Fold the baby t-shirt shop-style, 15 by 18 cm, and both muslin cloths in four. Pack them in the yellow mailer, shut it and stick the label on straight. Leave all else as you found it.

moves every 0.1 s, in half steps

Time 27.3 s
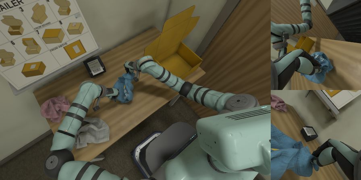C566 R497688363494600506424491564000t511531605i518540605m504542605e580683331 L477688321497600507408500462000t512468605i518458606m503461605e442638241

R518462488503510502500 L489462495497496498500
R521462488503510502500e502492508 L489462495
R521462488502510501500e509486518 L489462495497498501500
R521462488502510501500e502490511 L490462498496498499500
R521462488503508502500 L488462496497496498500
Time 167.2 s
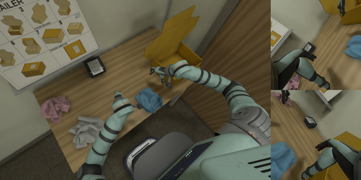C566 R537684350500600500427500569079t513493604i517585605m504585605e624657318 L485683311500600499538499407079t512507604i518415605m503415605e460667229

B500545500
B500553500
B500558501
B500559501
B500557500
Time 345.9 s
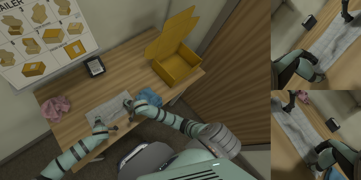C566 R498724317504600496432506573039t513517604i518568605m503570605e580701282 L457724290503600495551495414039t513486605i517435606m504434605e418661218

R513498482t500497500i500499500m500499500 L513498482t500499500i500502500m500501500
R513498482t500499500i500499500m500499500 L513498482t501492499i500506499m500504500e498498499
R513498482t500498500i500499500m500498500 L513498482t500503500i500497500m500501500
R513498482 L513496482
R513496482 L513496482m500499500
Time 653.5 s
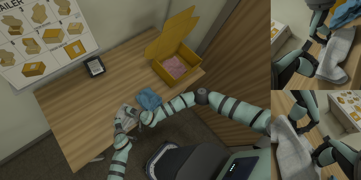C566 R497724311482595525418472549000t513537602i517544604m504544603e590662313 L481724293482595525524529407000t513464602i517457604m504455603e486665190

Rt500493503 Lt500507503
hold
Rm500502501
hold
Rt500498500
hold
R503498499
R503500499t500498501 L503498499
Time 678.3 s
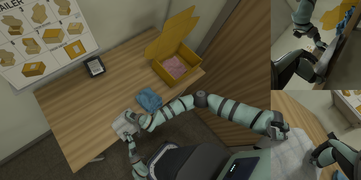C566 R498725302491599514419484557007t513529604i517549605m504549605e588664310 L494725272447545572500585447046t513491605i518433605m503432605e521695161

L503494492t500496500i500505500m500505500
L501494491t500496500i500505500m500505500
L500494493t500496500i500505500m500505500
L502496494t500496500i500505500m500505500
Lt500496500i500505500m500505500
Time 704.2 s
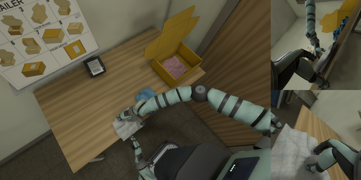C566 R492725300499600500400499494041t512512605i517565605m503565605e581650312 L503729266447545572501585447075t512504605i518417605m503417605e528696155

L490498518
L488496521
L487496522
L487498522
L487498522
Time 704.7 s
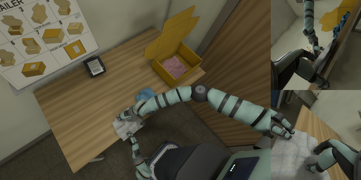C566 R492725300499600500400499494041t512512605i517565605m503565605e581650312 L499729271447545572501585447075t512504605i518417605m503417605e526697161

L487498522499500502500
L487496522
L488496521
L490498518
L494498513
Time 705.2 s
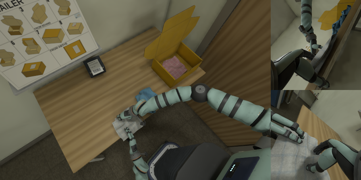C566 R492725300499600500400499494041t512512605i517565605m503565605e581650312 L495729277447545572500585447075t512504605i518417605m503417605e523697166

hold
hold
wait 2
L500496500t500498500i500502500m500503500
L501494498t500495500i500505500m500505500
L504492498498500499500m500505500
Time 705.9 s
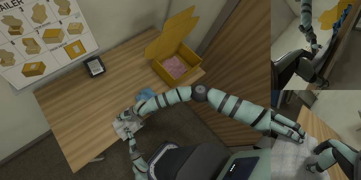C566 R492725300499600500400499494041t512512605i517565605m503565605e581650312 L495729277447545572501585447068t513501605i518421606m503420605e523697167

L504490498t500496500i500504500m500505500
L502488497t500496500i500504500m500505500
L502488497t500496500i500504500m500505500
L504490498t500496500i500504500m500505500
L504490498t500496500i500504500m500505500e509502497
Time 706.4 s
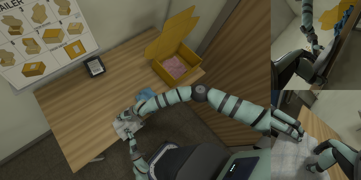C566 R492725300499600500400499494041t512512605i517565605m503565605e581650312 L495727277447546571501584446057t513496605i518426605m503426605e524697165

L503490495t500496500i500504500m500505500
L503490495t500496500i500504500m500505500
L505490496t500496500i500505500m500505500
L505490496t500496500i500505500m500505500
L503490495t500496500i500505500m500505500
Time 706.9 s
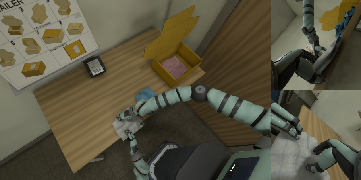C566 R492725300499600500400499494041t512512605i517565605m503565605e581650312 L496725275447546571501584446045t513491605i517432605m503434605e526697163

L505492493t500496500i500505500m500505500
L505494496t500496500i500505500m500505500
L504494498t500496500i500505500m500505500
Lt500496500i500506500m500505500
Lt500495500i500506500m500505500
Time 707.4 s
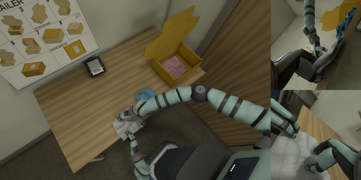C566 R492725300499600500400499494041t512512605i517565605m503565605e581650312 L497724275447546571501584446031t513485605i517441606m503442605e526697162

Lt500495500i500506500m500505500
Lt500495500i500506500m500505500
Lt500495500i500506500m500505500
Lt500495500i500506500m500505500
Lt500494500i500506500m500505500
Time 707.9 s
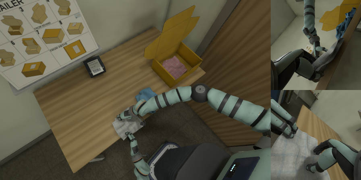C566 R492725300499600500400499494041t512512605i517565605m503565605e581650312 L496724275447546571501584446018t513479605i517448606m503448605e526697162

Lt500494500i500506500m500505500
Lt500494500i500506500m500505500
Lt500494500i500507500m500505500
Lt500494500i500507499m500505500
Lt500494500i500507498m500505500
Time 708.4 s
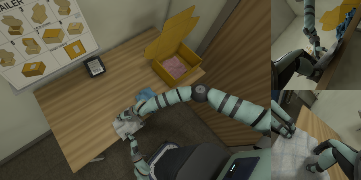C566 R492725300499600500400499494041t512512605i517565605m503565605e581650312 L496724275447546571501584446003t513472605i518457606m503456606e526697162

Lt500493499m500506499
Lt500495499i500503499m500503499
Lt500490497i499507497m500503498
Lt501484495i499511496m501504497
Lt501481494i498513495m501506497
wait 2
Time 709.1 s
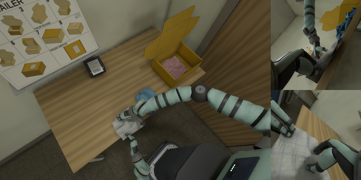C566 R492725300499600500400499494041t512512605i517565605m503565605e581650312 L497724275447546571501584446001t511471606i514457605m504458606e526697162

hold
R507502497 Lt503482493
R507494497500502500500t501498500i500501501m500501501
R507482500t501492500i500508501m500508501
R509466501499504502500t500486500i500515500m500515500
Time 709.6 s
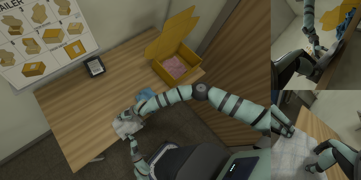C566 R493722300499600500400499495049t513508605i517570606m503569606e582649313 L496724275447546571501584446001t511471605i514458605m504458606e526697162

R512456501501504503500t500486499i500516499m500516499
R514462500502506504500t500490499m500511499
R517472500504508505500
R521478498508508506500
R523480494511510508500t500499500e520496516
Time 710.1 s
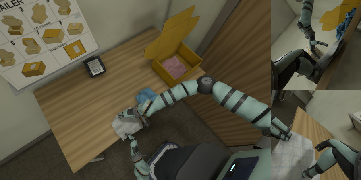C566 R497714300494600505400494502074t513496604i517583605m503583605e587645320 L496724275447546571501584446001t511471605i514458605m504458606e526697162

R525482493510510510500e523502516
R527484492510510510500e524510514
R530486492510510510500
R531486490511510508500
R531486490511510508500
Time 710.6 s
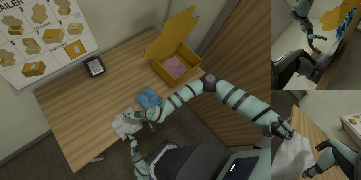C566 R504711299486598517402484510075t512495604i517583605m503583605e594647324 L496724275447546571501584446001t511471605i514458605m504458606e526697162

R531490487511510508500
R529492486510510510500
R528494488510510510500
R526496487511510508500
R523496484511510508500
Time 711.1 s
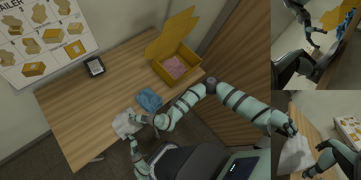C566 R511709296479594528405474518075t512495604i517583605m503583605e599654324 L496724275447546571501584446001t511471605i514458605m504458606e526697162

R519498484512510511500
R519498484511508512500
R520500485508508513500e510526490
R519502484508508513500
R519502484511508512500
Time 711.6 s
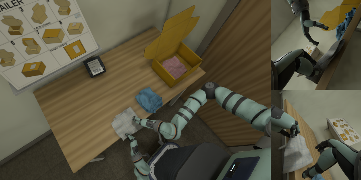C566 R516709292471588538411461522075t512495604i517583605m503583605e602663321 L496724275447546571501584446001t511471605i514458605m504458606e526697162

R520502482511508512500
R519504484510508514500
R517506483510506514500
R517506483511506512500
R519504484508508513500
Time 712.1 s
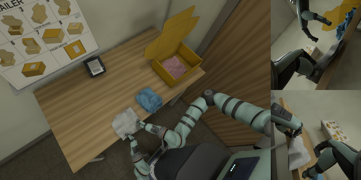C566 R520711288463580548418448524075t512495604i517583605m503583605e605672316 L496724275447546571501584446001t511471605i514458605m504458606e526697162

R516506484508508513500e505526479
R513508485511508512500e500524478
R513508485511508512500
R512506486510508514500
R511508488508508513500
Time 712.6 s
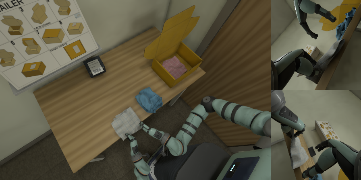C566 R523713284458570557428436525075t512495604i517583605m503583605e607680309 L496724275447546571501584446001t511471605i514458605m504458606e526697162

R511510488508506513500
R508514489510506514500
R505518489510504514500
R504520488510504514500
R504526488510504514500
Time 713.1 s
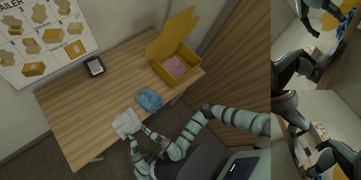C566 R524718282452559565438425523075t512495604i517583605m503583605e608686301 L496724275447546571501584446001t511471605i514458605m504458606e526697162

R504530488510504514500
R502532490510504514500
R497532493509502511500e488512465
R495534497508502510500e486508468
R496528499507502507500
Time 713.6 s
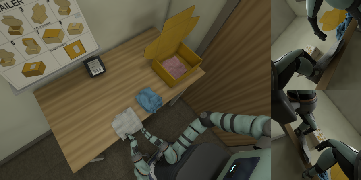C566 R523728280448547571448416517075t512495604i517583605m503583605e607691291 L496724275447546571501584446001t511471605i514458605m504458606e526697162

R497520501505500503500
R500510500
hold
hold
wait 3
R499498502
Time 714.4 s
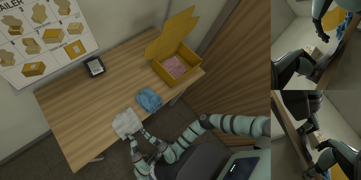C566 R523730280447546572449416516075t512495604i517583605m503583605e606692289 L496724275447546571501584446001t511471605i514458605m504458606e526697162

R499500502
hold
hold
hold
R499496504
R494496508
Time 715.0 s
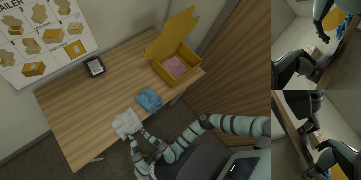C566 R522730281447546572449416516075t512495604i517583605m503583605e605692289 L496724275447546571501584446001t511471605i514458605m504458606e526697162

R491496513
R487494518499500502500
R484494520
R484494520
R486494520
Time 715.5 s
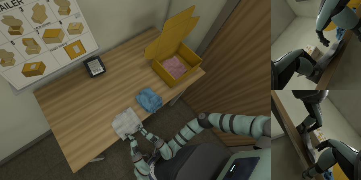C566 R518730285447545572449415516075t512495604i517583605m503583605e603690290 L496724275447546571501584446001t511471605i514458605m504458606e526697162

R486496520
R485496519
R486494517
R490494515
R493496510e488492504
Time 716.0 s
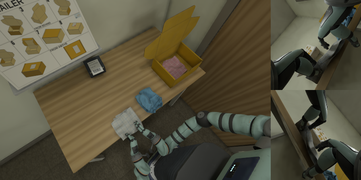C566 R514729290447546572449415516075t512495604i517583605m503583605e600688291 L496724275447546571501584446001t511471605i514458605m504458606e526697162

R497496505
hold
R503498499
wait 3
R503494499t500506500i500494500m500494500
R503492499
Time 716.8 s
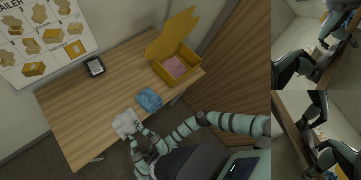C566 R513729291447546571449415516073t512496604i517582605m503582605e599687292 L496724275447546571501584446001t511471605i514458605m504458606e526697162

R503492499
R504490498t500505500i500495500m500494500
R504488498t500506500i500494500m500495500
R504488498t500506500m500495500
R504490498t500505500i500495500m500495500
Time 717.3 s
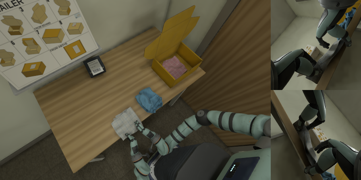C566 R513727291447546571449415516056t513505604i517573605m503573605e600687293 L496724275447546571501584446001t511471605i514458605m504458606e526697162

R504490498501502503500t500505500i500495500m500495500
R505490496t500505500i500495500m500495500
R506490495500500500500t500505500i501495500m500495500
R505490496t500505500i501495500m500495500
R507492497t500504500i500495500m500495500
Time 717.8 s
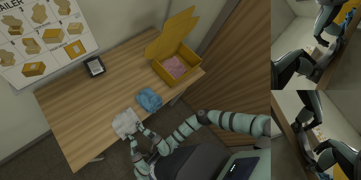C566 R514725290447545572450415517041t513512604i518566605m503566605e601687294 L496724275447546571501584446001t511471605i514458605m504458606e526697162

R508492496t500504500i500495500m500496500
R508492496t500504500i500495500m500496500
R507492497t500504500i500495500m500496500
R505494496t500504500i500495500m500496500
Rt500504500i500495500m500496500
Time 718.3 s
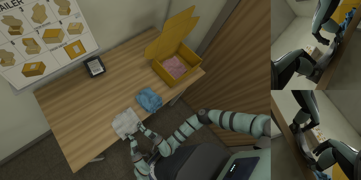C566 R516724289447545572450415517030t513517604i518559605m503560605e602687294 L496724275447546571501584446001t511471605i514458605m504458606e526697162

Rt500504500i500495500m500496500
Rt500504500i500495500m500496500
Rt500504500i500495500m500496500
Rt500504500i500495500m500496500
Rt500504500i500495500m500496500
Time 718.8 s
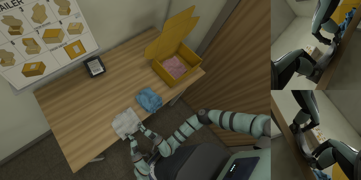C566 R516724289447545572450415517017t513523605i518551605m503554605e602687294 L496724275447546571501584446001t511471605i514458605m504458606e526697162

Rt500505500i500495500m500496500
Rt500505500i500495500m500496500
Rt500505500i500495500m500496500
Rt500505500i500494500m500496500
Rt500505500i500494499m500495500
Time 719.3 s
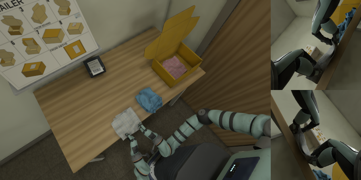C566 R516724289447545572450415517005t513529605i518545606m503548605e602687294 L496724275447546571501584446001t511471605i514458605m504458606e526697162

Rt500505500i500494498m500495500
Rt500507499i500494498m500495500
Rt500505499m500495499
Rt500503499i499499500m500494499
Rm500493499
Rt501510497i498496498m501497498
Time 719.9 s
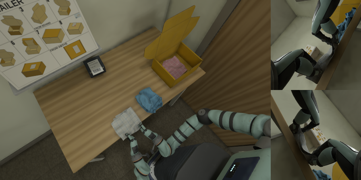C566 R516724289447545572450415517002t512528606i518543606m503543606e602687294 L496724275447546571501584446001t511471605i514458605m504458606e526697162

Rt501517495i499491497m501496497
Rt502521493i499489495m501495496
hold
hold
hold
R502488501498500499500 L500488500498500499500
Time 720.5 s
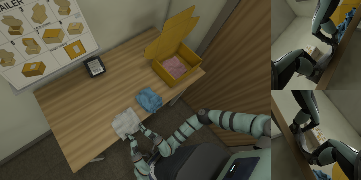C566 R516724289447545572450415517001t513530605i519543606m503544606e602687294 L496724275447546571501584446001t511471605i514458605m504458606e526697162

R501480503495500497500 L499480502495500497500
R498472506492498494500 L498472506492500494500
R497464508490498490500e498478535 L497464508489498492500
R497462508490498490500e496476534 L495464507487498494500
R496464509489500492500 L495462507489500495500e535512510
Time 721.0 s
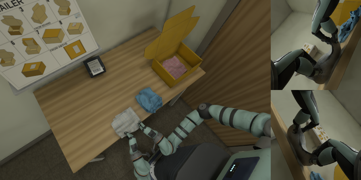C566 R515717290450554567444420522001t513530605i519543606m503544606e602683302 L495717276450555567507579439001t511471605i514458605m504458606e535700162

R495466511489500492500 L496460509490502493500e467490502
R494468508490500490500 L495464511489502492500
R493468510490500490500 L493470510486500493500
R493470510489498492500 L492474509486500493500
R494472513489498492500 L492472511489502492500
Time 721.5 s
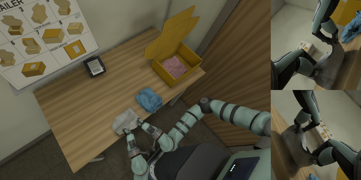C566 R513709293455566560437429530001t513530605i519543606m503544606e602678308 L493709279455566560511571431001t511471605i514458605m504458606e518694162

R495472514489500492500 L494470513489502492500
R495472514489500492500 L494472513487500491500
R494472513490500490500 L495472511486500493500
R492470511490498490500e492476519 L495472511486502493500
R492470511489498492500e491474520 L492472511487502491500
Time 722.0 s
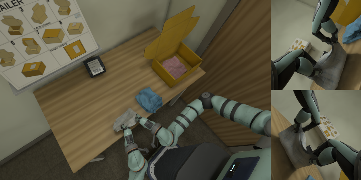C566 R510702296461575553430438537001t513530605i519543605m503544606e601673312 L491702282461576552516561423001t511471605i514458605m504458606e503685167

R494470513487500491500 L492470511489502492500
R494470513487500491500 L494468513489502492500
R494468513490498490500 L494468513487500491500
R494468513490498490500 L494468513486500493500
R493468514489500492500 L493468514487502494500
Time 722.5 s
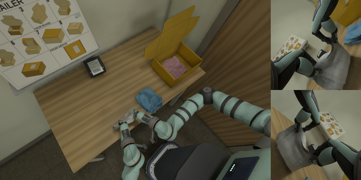C566 R508696299467583544425448542001t513530605i519543605m503544606e600668316 L488696285467584544519552417001t511471605i514458605m504458606e493676174

R493468514489500492500e491472513 L491466513489502492500
R494468513489498492500 L491466513489500492500
R493466514489498492500 L493468514489500492500
R493468514487500491500 L494468513487502491500
R494468513487500491500 L492466511487502491500
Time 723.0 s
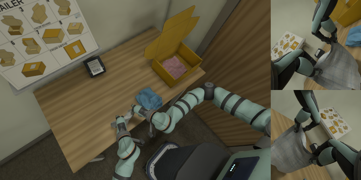C566 R505687303475591533421461547001t513530605i519542605m503544606e597661319 L486687288476591533522539410001t511471605i514458605m504458606e486666181

R495466511490498490500 L492466511489500492500
R495464511490498490500 L495464511487500494500
R498464510489500492500 L498462510487502494500
R500462510489500492500e490472510 L498462510489500492500
R502462511489500492500e494470513 L502460511489500492500e487460530
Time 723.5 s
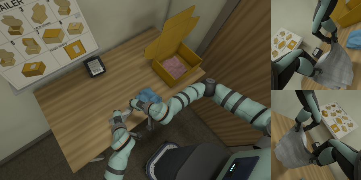C566 R504678306483596522417474550001t513530605i519542605m503543606e595654322 L484678291483596523524526407001t512471605i514458605m504458606e481656188

R505460513490500493500 L505460513489500492500e489458534
R510458514490500493500 L509460516489500492500
R514462515489500492500 L511462515490500493500
R513468516490498493500 L515466513492498494500
R513472516493496495500 L516472511492496494500
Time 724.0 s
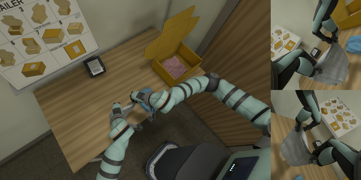C566 R506669310490599513415485551001t513530606i519542605m503543606e595647325 L486669295490599513526515405001t512471605i514458605m504458606e479647197

R514476515495494497500 L516474511495492497500
R516476516497492498500 L518476510498490499500
R516478516499490497500 L521478512498490499500
R517478517499488497500 L522478513498490499500
R517478517498488499500 L522478513498490499500
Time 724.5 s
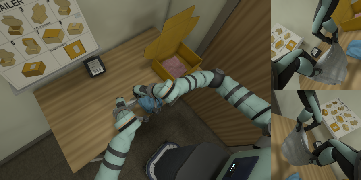C566 R509664314492599510411489545001t513530606i519542605m503543606e600644329 L490664298492599509534511407001t511471605i514458605m504458606e480642205

R519480518498490499500 L522478513499490497500
R520480516498490499500 L525480513499488497500
R522480518498490499500 L527480514498488499500
R522480520498490499500 L527480514498490499500
R522482520499488497500 L529482515498490499500
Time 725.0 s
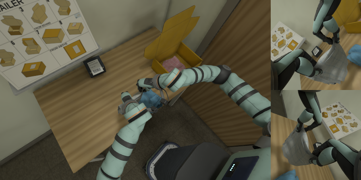C566 R515659320493599507407491535001t513530606i519542605m503543606e606642332 L497659303493600507544509411001t511471605i514458605m504458606e482638213

R522484520499488497500 L530482516498490499500
R525484520497490498500 L531482514498490499500
R527484521497490498500 L533484516499488497500
R527484521498490499500 L535486517499488497500
R528486522498490499500 L535486517498490499500
